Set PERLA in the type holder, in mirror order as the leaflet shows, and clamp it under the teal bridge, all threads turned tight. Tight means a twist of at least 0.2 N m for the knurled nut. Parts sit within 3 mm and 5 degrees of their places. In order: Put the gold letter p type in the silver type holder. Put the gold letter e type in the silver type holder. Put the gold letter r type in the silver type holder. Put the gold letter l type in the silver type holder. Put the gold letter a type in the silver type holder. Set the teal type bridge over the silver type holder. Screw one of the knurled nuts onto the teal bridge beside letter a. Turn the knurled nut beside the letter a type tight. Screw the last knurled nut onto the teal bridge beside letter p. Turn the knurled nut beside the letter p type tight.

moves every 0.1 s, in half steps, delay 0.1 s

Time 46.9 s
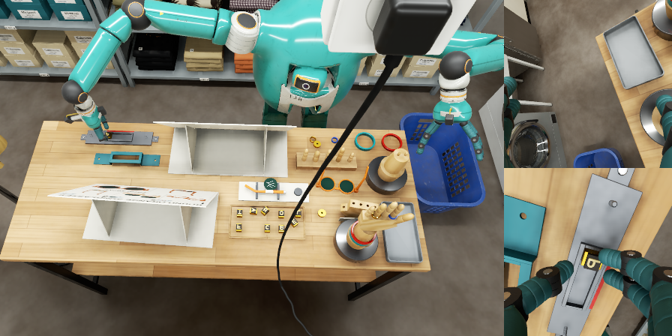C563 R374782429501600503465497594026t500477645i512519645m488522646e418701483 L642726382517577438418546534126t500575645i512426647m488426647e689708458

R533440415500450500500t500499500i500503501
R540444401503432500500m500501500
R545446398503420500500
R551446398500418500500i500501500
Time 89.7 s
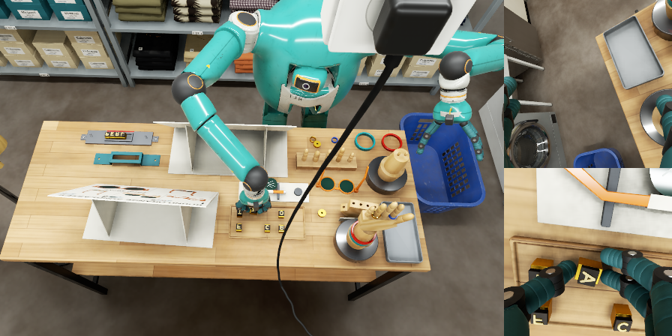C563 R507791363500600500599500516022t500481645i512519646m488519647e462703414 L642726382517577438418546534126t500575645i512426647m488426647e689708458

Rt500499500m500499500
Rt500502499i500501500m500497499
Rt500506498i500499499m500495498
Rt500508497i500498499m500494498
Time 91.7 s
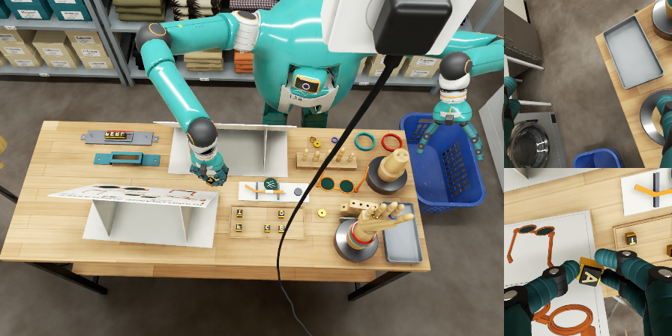C563 R471751372500600494598499479016t500484645i512514645m488519647e439686440 L642726382517577438418546534126t500575645i512426647m488426647e689708458

R380494505496528499500e467510543
R377494505496528499500
R377498505497530497500
R380500508497530497500
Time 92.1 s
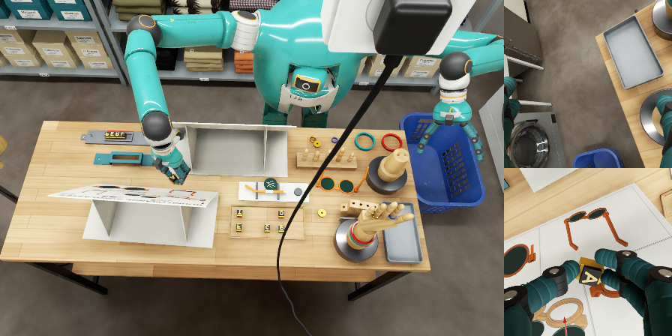C563 R444750373500600491591496458016t500484645i512514645m488519647e430689451 L642726382517577438418546534126t500575645i512426647m488426647e689708458

R380504514496528499500
R381508522496528499500
R384514531496530499500e485512529
R391522544496530499500t500504499m500491497e482510538
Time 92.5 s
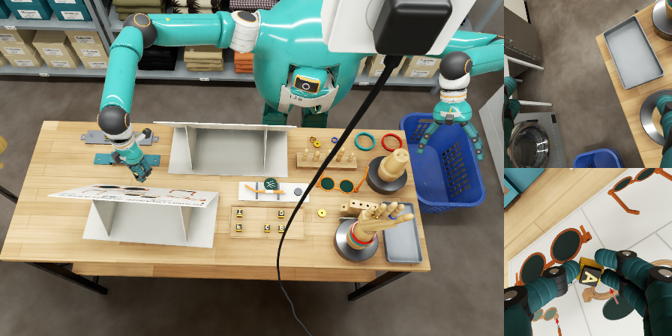C563 R417751376500599488579493439016t500484645i512514645m488519647e426693457 L642726382517577438418546534126t500575645i512426647m488426647e689708458

R403530561496528496500
R421538580496528496500
R442546595497530497500
R465548603496530496500
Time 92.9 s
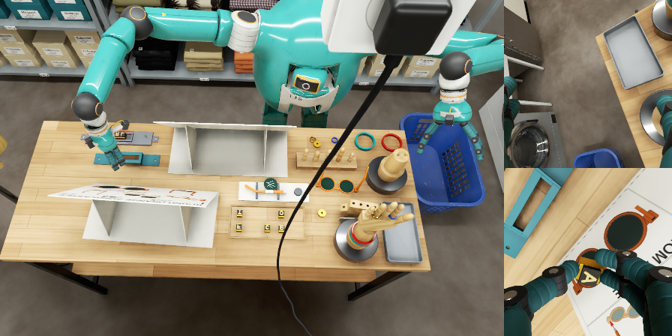C563 R397759391500599485563488423016t500483645i512514645m488518647e421696468 L642726382517577438418546534126t500575645i512426647m488426647e689708458

R485550607496528496500
R496552609496528496500e495532614
R503552607497528495500
R510554597497526495500
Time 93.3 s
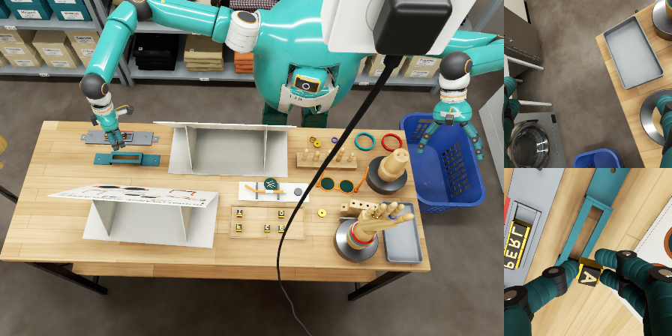C563 R393770415500598482544484412016t500483645i512514645m488518647e418701492 L642726382517577438418546534126t500575645i512426647m488426647e689708458

R509550586497522495500
R508550560498514496500
R504548538499508499500
R502540518
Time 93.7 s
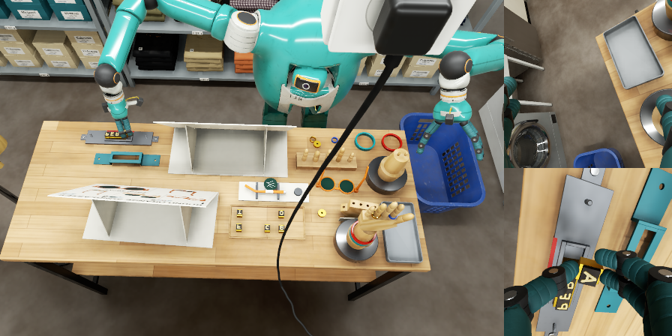C563 R395782431500598480530481407016t500483645i512514645m488518647e420705510 L642726382517577438418546534126t500575645i512426647m488426647e689708458

R502528507
R501514501
R500504500
hold
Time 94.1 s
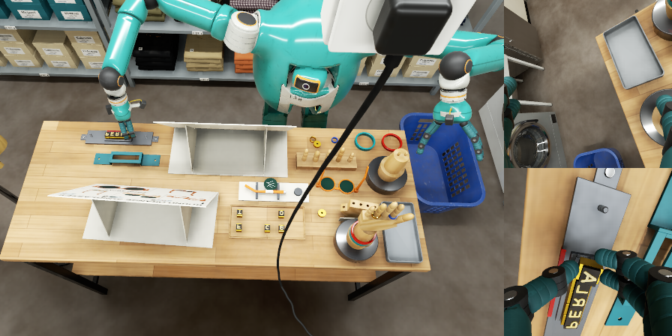C563 R395787433500598479530480407016t500483645i512514645m488518647e421705511 L642726382517577438418546534126t500575645i512426647m488426647e689708458

hold
R497500500
R493500502497496500500e500510508
R495502503496496502500e502508510
R497506503e501496501
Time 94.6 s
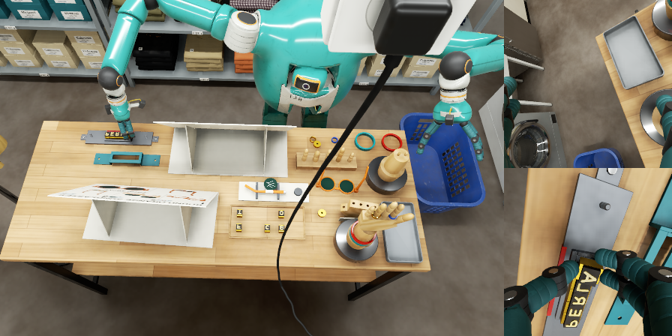C563 R394787433500598478531479407016t500483645i512514645m488518647e421706511 L642726382517577438418546534126t500575645i512426647m488426647e689708458

Re500490494
R500502500503500500500
R500502503508500500500
R501502499517500499500
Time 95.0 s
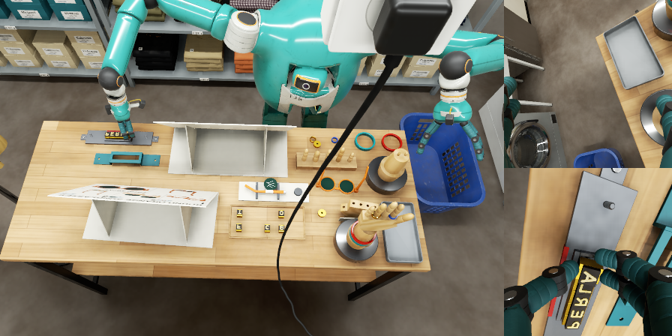C563 R394788433500598480532481407016t500483645i512514645m488518647e421705511 L642726382517577438418546534126t500575645i512426647m488426647e689708458

R500504494521500500500
R500506494521500500500
R500504497517500499500
R499502499
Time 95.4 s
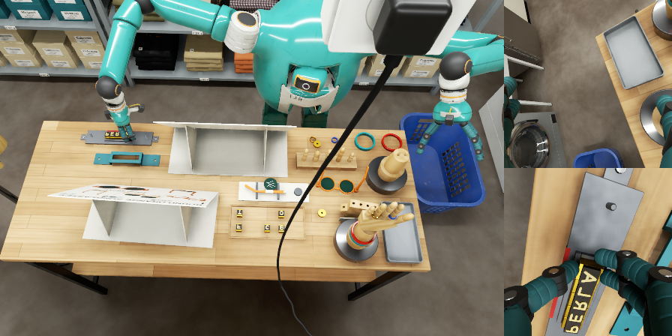C563 R394789432500600494532494405016t500483645i512514645m488518647e419703502 L642726382517577438418546534126t500575645i512426647m488426647e689708458

hold
R500500500
hold
hold
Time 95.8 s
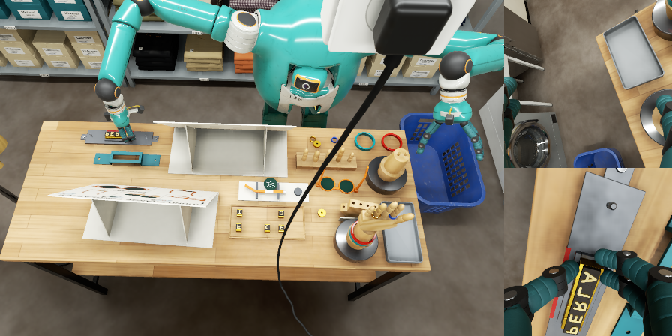C563 R394789432500600496532496405016t500483645i512514645m488518647e418702500 L642726382517577438418546534126t500575645i512426647m488426647e689708458

Rt500503499m500496499
Rt500501500m500500501
R500498500t500498500i500502500m500502500
Rt500497500i500503500m500503500
R499490499t500496499i500505500m500504499
R499478499t500492500i500509501m500507500
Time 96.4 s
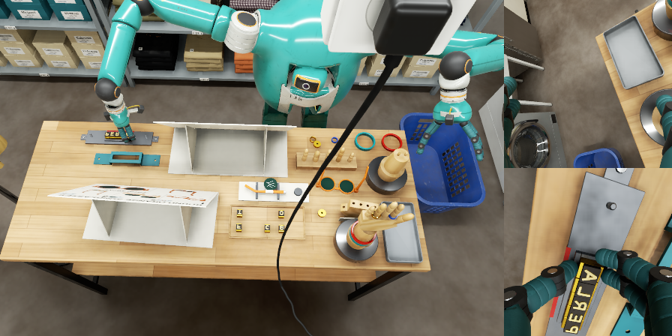C563 R394789432500600496532496405020t500481646i512515645m488520647e418702500 L642726382517577438418546534126t500575645i512426647m488426647e689708458

R500470492501504499500t500484500i500517501m500514499
R500470476501510499500t500485500i500516501m500513499
R498480445503522500500m500509500
R497494422506532500500i500506500m500504500
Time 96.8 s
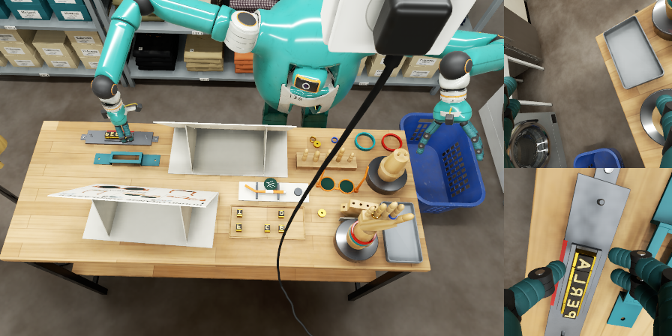C563 R394783430501600496528496404047t500467646i512530646m488532647e418702499 L642726382517577438418546534126t500575645i512426647m488426647e689708458

R498502412506534500500
R498506421504530501500
R498510448503522500500
R499510475500512500500
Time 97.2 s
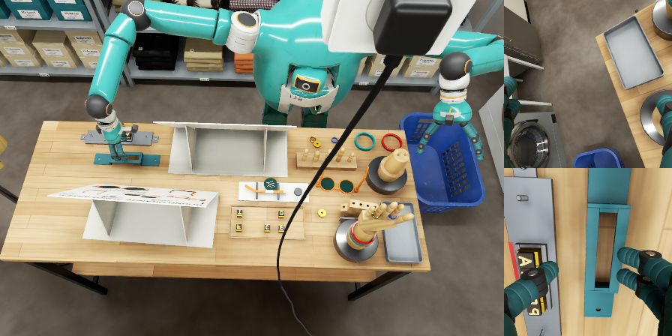C563 R394783412500600500505500400056t500463645i512535646m488536647e418700479 L642726382517577438418546534126t500575645i512426647m488426647e689708458

R498506490
hold
hold
hold
R503506503
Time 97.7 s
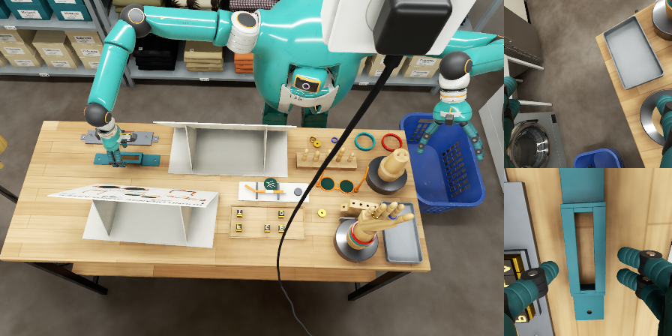C563 R394785409500600500499500400056t500463645i512536646m488536647e419700474 L642726382517577438418546534126t500575645i512426647m488426647e689708458

R504512504500502500500
R503516503
R504520501
R501520501
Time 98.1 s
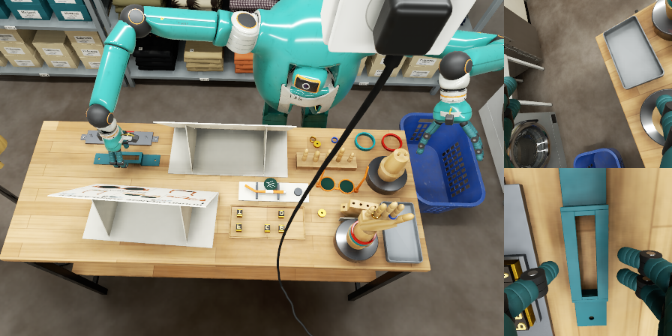C563 R394787409500600500498500400056t500463645i512536646m488536647e418700474 L642726382517577438418546534126t500575645i512426647m488426647e689708458

R500516500
R500512500
hold
R500502500
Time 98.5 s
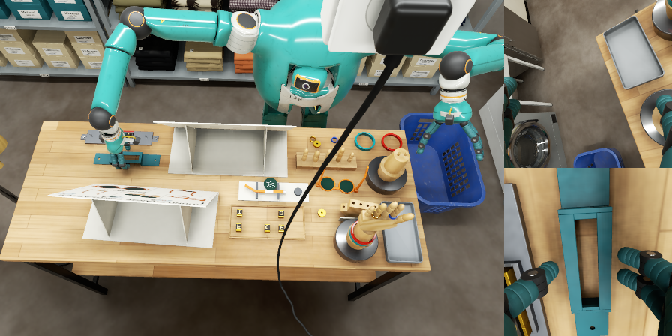C563 R394791410500600500498500400056t500463645i512536646m488536647e418701473 L642726382517577438418546534126t500575645i512426647m488426647e689708458

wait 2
Rt500508500i500492500m500492500
Rt500502500i500499500m500498500
Rt500506499i500495500m500495499
Rt500505500i500495500m500495500
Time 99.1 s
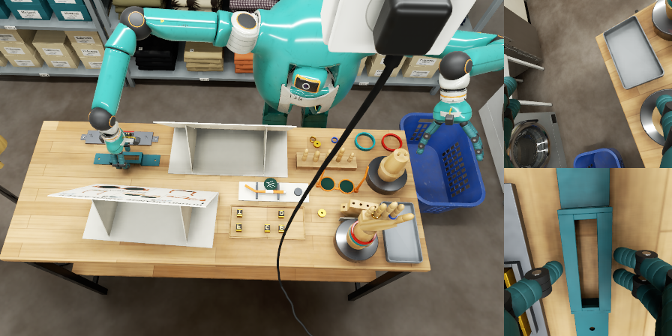C563 R394791409500600500498500400048t500467645i512532646m488532647e418701473 L642726382517577438418546534126t500575645i512426647m488426647e689708458

Ri500496500
Rt500504500i500496500m500496500
Rt500502500i500498500m500498500
Rt500507498i500495499m500495499
Rt500512497i500491498m500491498
Rt500513497i500490498m500490498
R500498500t500513497i500489498m500489498
R500492500
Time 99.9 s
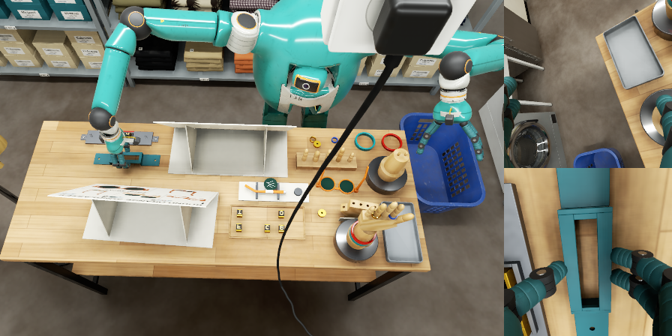C563 R394791409500600500498500400040t500472645i512528646m488528647e418701473 L642726382517577438418546534126t500575645i512426647m488426647e689708458

R501480499m500489497
R501468499
R499462504
R495464512
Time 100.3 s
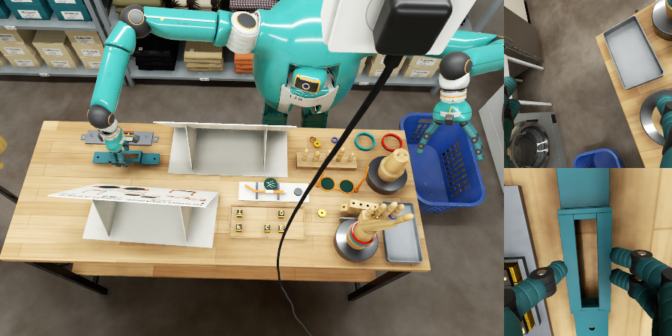C563 R395787409500600500498500400039t500472645i512528647m488528647e418700475 L642726382517577438418546534126t500575645i512426647m488426647e689708458

R487472526
R477482547
R471492565
R466498577e499508564
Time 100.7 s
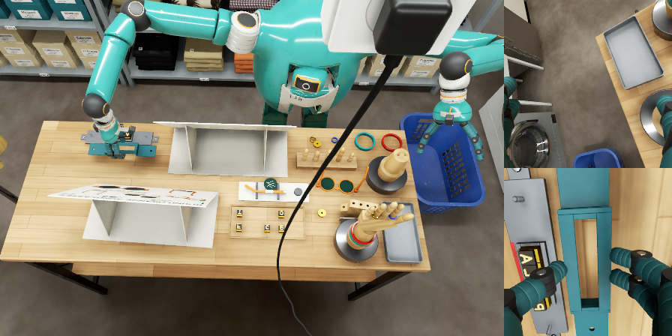C563 R392781415500600500498500400039t500472645i512528647m488528646e418700482 L642726382517577438418546534126t500575645i512426647m488426647e689708458

R467504570e502510558
R476510551
R486512531
R494512513
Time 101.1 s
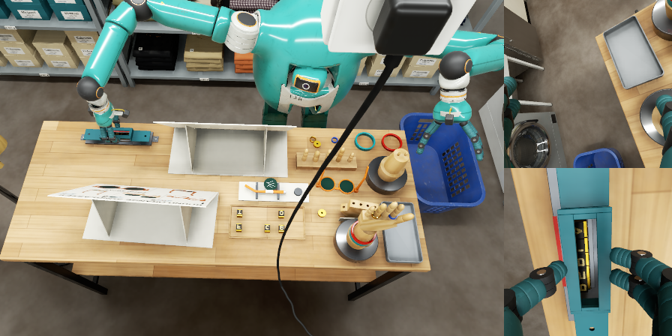C563 R385781430500600500498500400039t500472645i512528647m488528646e418701494 L642726382517577438418546534126t500575645i512426647m488426647e689708458

hold
R500502500
hold
hold
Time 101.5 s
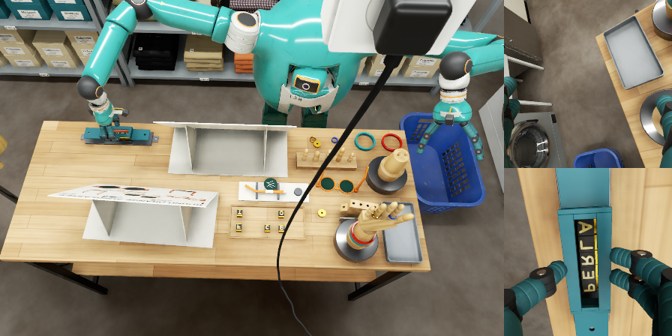C563 R384783432500600500498500400039t500472645i512528647m488528646e418701494 L642726382517577438418546534126t500575645i512426647m488426647e689708458

hold
hold
R503502500
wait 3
R499500501500500497500
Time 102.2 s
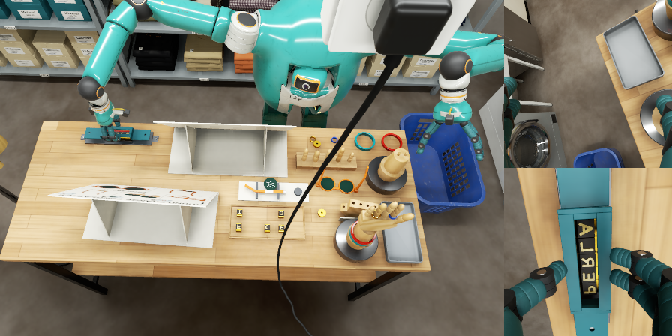C563 R384784432500600500498500400039t500472645i512528647m488528646e418701494 L642726382517577438418546534126t500575645i512426647m488426647e689708458

R499502501
R500504500
R500506500
R500506500
